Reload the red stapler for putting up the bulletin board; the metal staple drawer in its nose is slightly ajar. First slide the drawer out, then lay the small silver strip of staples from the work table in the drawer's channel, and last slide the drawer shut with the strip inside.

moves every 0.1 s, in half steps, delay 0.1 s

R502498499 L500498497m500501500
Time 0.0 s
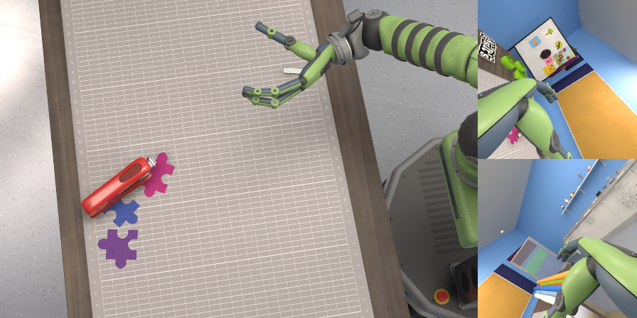C573 R692868502401501488488495599118t515472641i523610644m506610644e789812423 L517852404402502518518500598118t515527641i523390644m506390644e635805367

L494510495500496497500t500495502i500506500m500506500
L480530490503490490500t500489502i500512500m500512500
L465550486504482485500t500489502i500512500m500512500
L454562484504478482500t500492503i500512500m500512500
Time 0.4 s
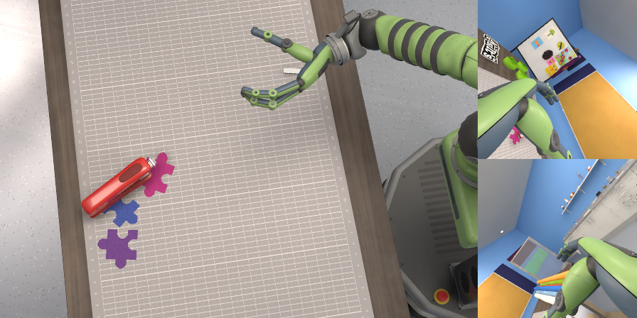C573 R692868502401501488488495599118t515472641i523610644m506610644e789812423 L515855403401504515515498599106t515520643i523399644m506399644e633805368

L451568484505476479500t500490500i500512500m500512500
L451570481505476479500i500512500m500512500
L451568481506476478500t500495498i500512500m500512500
L451568481506476478500t500495500i500512500m500512500
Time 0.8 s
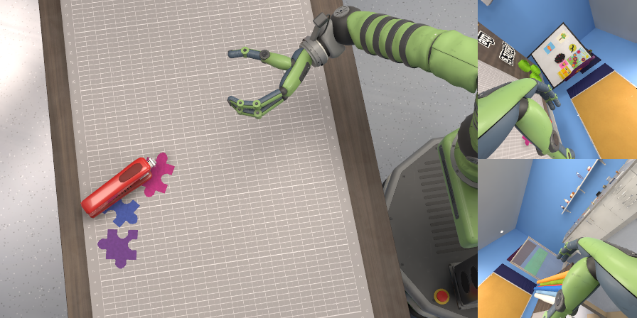C573 R692868502401501488488495599118t515472641i523610644m506610644e789812423 L505869399402518499498494600079t515510646i523415644m506415644e617808375

L450566482505476476500t500493499i500512500m500512500
L451566481503474478500t500490499i500512500m500512500
L451566481503474478500t500493500i500505500m500505500
L451568481505476479500t500491501i500505500m500505500
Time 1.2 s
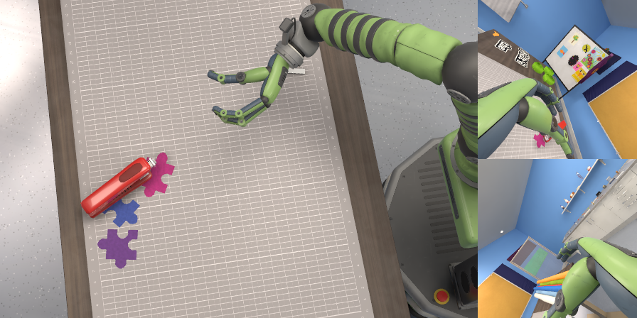C573 R692868502401501488488495599118t515472641i523610644m506610644e789812423 L496882396406531485482493598056t515501645i523430644m506429644e603812381

L449568481505476479500t500488502
L450566479505476479500t499488501
L450566479505474479500t500496501i500504500m500502500
L450566479506476478500t500491501i499508498m500504499
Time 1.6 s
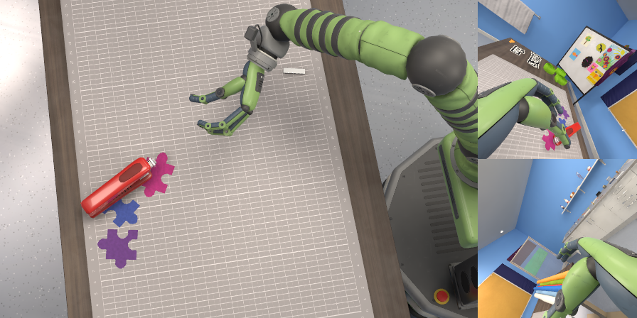C573 R692868502401501488488495599118t515472641i523610644m506610644e789812423 L488895392414543472466494594041t515488646i523433644m506432644e590819387

L449568481506476478500t500498500i500499500m500501500
L449568481506476478500t500494500i500501499m500501499
L447568479505476479500t500501499i501495501m500498500
L447568479505476479500t500501500e423574520
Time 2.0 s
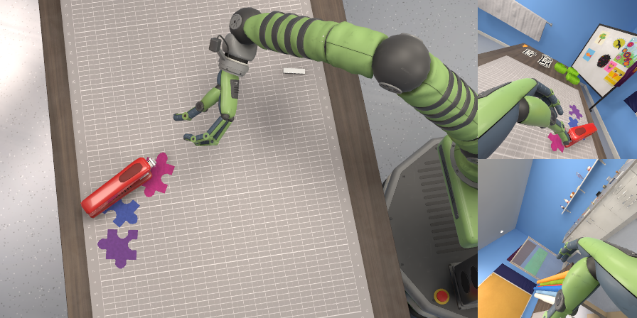C573 R692868503401501488488495599118t515472641i523610644m506610644e789812423 L480906388424554463454495588035t515484647i523435643m506434643e581827390

L451564481504478482500
L457556482505480484500
L471538487503486488500
L484520492
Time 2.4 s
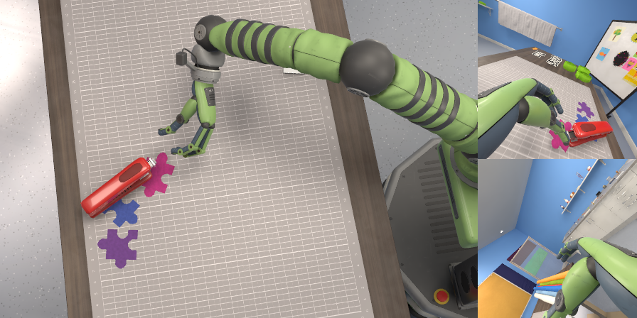C573 R692868503401501488488495599118t515472641i523610644m506610644e789812423 L471919385437564455441499581039t515486647i523432644m506433643e566842394

hold
hold
hold
hold
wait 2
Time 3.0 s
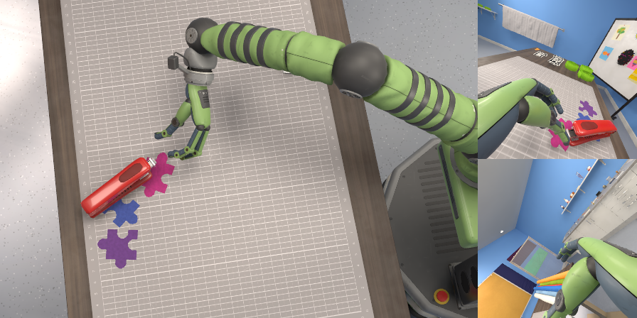C573 R692868503401501488488495599118t515472641i523610644m506610644e789812423 L471920384438564454440500580039t515486647i523432644m506433643e565843395

hold
hold
hold
L505496496
L505494496
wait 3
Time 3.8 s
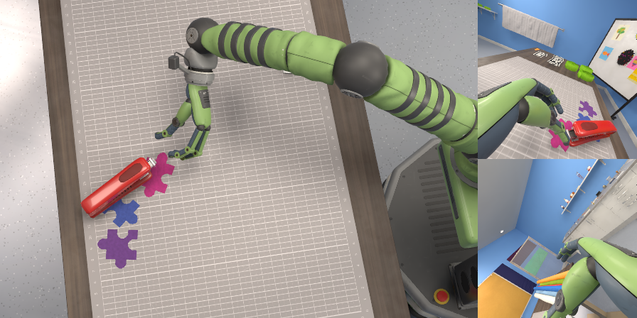C573 R692868503401501488488495599118t515472641i523610644m506610644e789812423 L471920384438564454440500580039t515486647i523432644m506433643e565843394

L491516492502500499500
L479536485504498495500
L469552478505498494500
L468550476505498494500
L473542477504500495500
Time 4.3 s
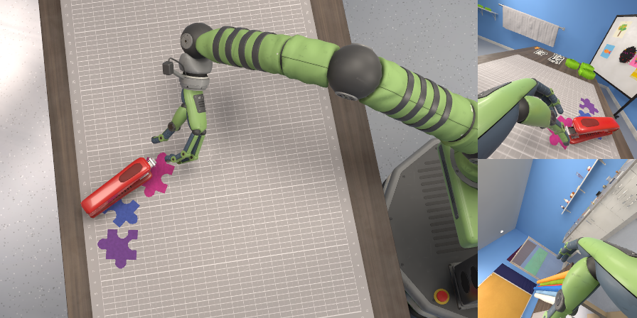C573 R692868503401501488488495599118t515472641i523610644m506610644e789812423 L467926382441567455440500580039t515486647i523432644m506433643e561849394

L479532481
L484524485502500499500
L485520486502500499500
hold
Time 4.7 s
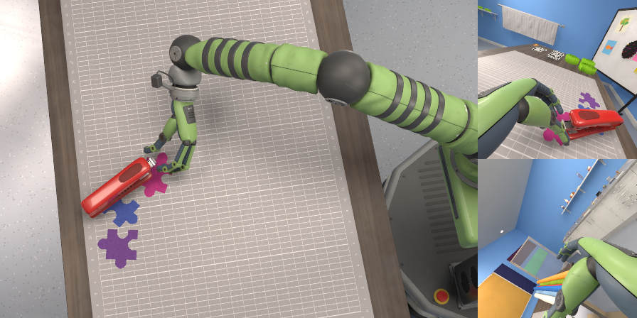C573 R692868502401501488488495599118t515472641i523610644m506610644e789812423 L463933379442569456440500580039t515486647i523432644m506433643e558854394

L496504495
hold
Lt500498500i500503500m500502501
Lt500492500i500508500m500507501
Lt500488500i500512500m500512500
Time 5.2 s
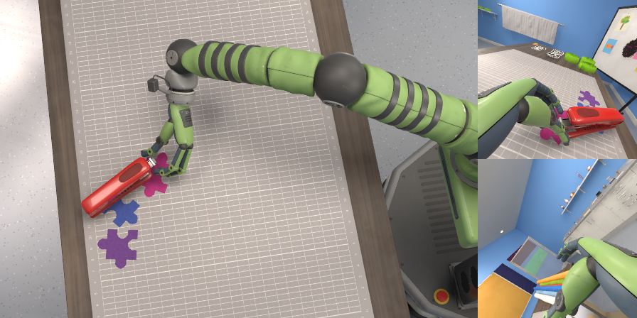C573 R692868502401501488488495599118t515472641i523610644m506610644e789812423 L462934378442569456440500580036t515485647i523434644m506434644e557854394

Lt500493500i500507500m500507500
Lt500496500i499503499m500502499
Lt501493500i499504498m500501499
Lt501491501i499505498
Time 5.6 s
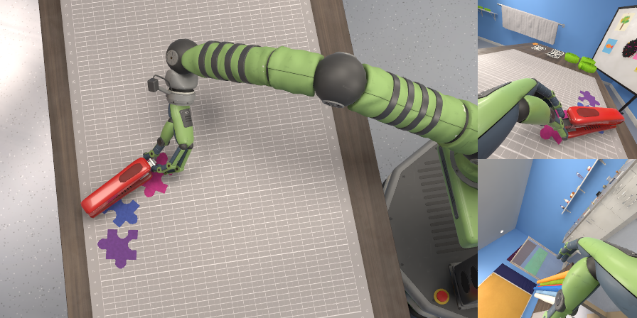C573 R692868502401501488488495599118t515472641i523610644m506610644e789812423 L462934379442569456440500580021t515478647i524441644m506441644e557854394

Lm500502499
Lt501491500i499507498m500504499
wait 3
L514496505
L525498514
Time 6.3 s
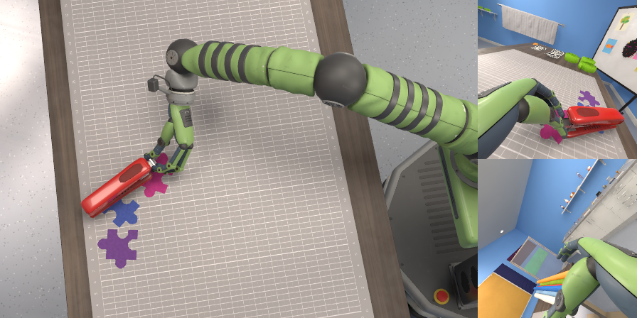C573 R692868502401501488488495599118t515472641i523610644m506610644e789812423 L462934379442569456440500580018t515475647i524442644m506443643e558854394

L534496522
L535498524
L535496524
L535498521i498508497m500501500
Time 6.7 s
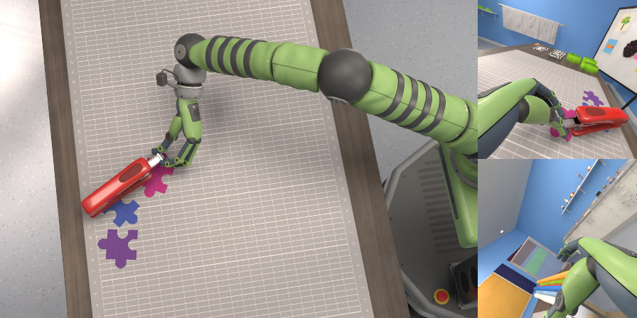C573 R692868502401501488488495599118t515472641i523610644m506610644e789812423 L468934383442569456440500580017t515475647i524441644m506444643e560851395

L537496523
L535498521
L531496519
L526498515t501494500i499506498m501500500
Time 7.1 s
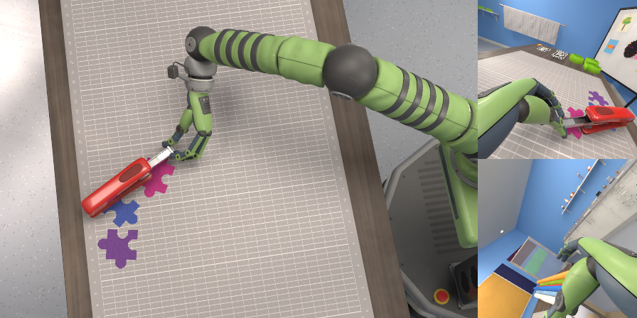C573 R692868502401501488488495599118t515472641i523610644m506610644e789812423 L473934387442569456440500580017t515475647i523441644m506444643e562848396

L517498510t500498500i500502499m501500500
Lt500501500i500499500m500499500
Lt500501500i500499500m499498500
Lt500502500i500498500m499498500
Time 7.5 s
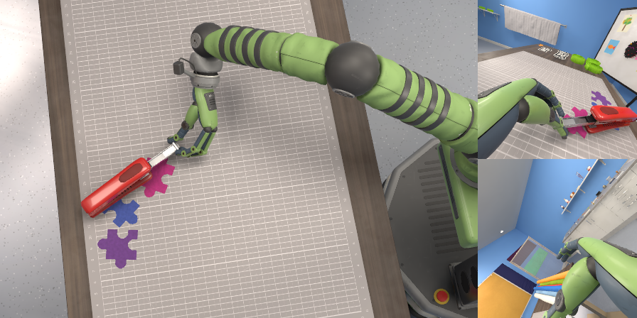C573 R692868503401501488488495599118t515472641i523610644m506610644e789812423 L475934388442569456440500580020t515476647i523440644m506443643e562847396

Lt500503500i500498500m500497500
Lt500506500i500495500m500494500
Li500497500
hold
hold
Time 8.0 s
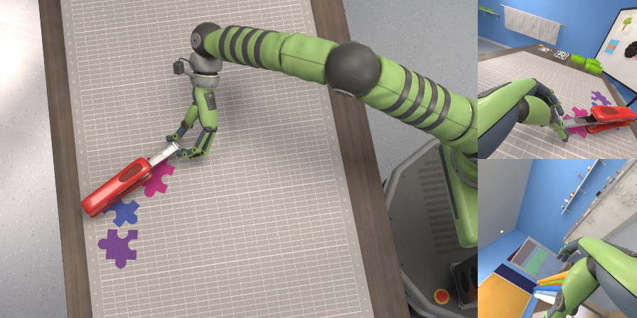C573 R692868503401501488488495599118t515472641i523610644m506610644e789812423 L475934388442569456440500580030t514481647i524435644m506437643e562847396

L504494499
L506476501
L508458504
L510450503
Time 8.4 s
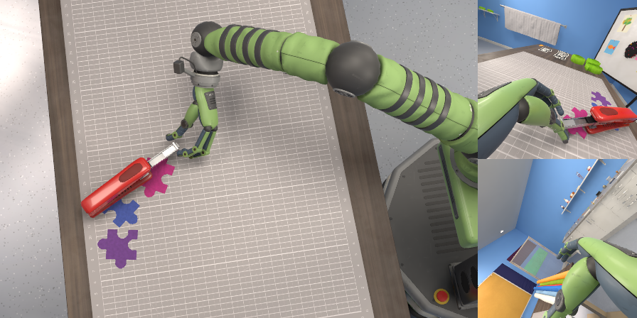C573 R692868503401501488488495599118t515472641i523610644m506610644e789812423 L476932389442569456440500580032t514483647i524435644m506436643e563847396

L510458503m500499501
L506474501
hold
hold
